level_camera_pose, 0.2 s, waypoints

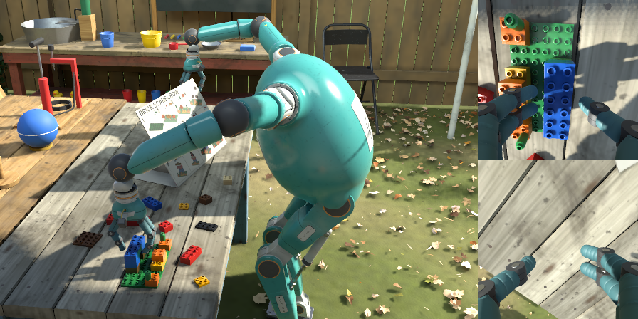R -203 737 2276, -1 100 0, -76 -1 -65, 54, tips 0 -36 146, 12 35 147, -12 35 146. L -281 824 1188, 5 100 -1, -100 5 8, 49, tips 0 34 145, 12 -33 147, -12 -33 147. Base. Camera 887, 0 43 90, 100 0 0
R449684819499600500424499435054t500500500i500500500m500500500 L430706547505600499400505508049t500500500i500500500m500500500 B500500500

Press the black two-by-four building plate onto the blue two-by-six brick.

R449684819499600500424499435053 L430705547505600499400505508053t500502500i500498500m500498500
